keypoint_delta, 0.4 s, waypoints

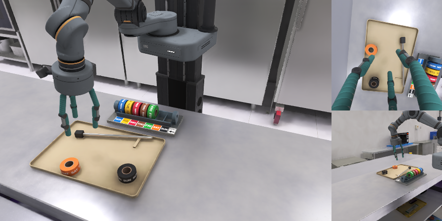R -276 454 598, -15 99 8, -52 -15 84, 77. Base. Camera 592, -2 57 82, 100 3 0

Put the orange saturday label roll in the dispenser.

R428559484539475447557529457 B500500500
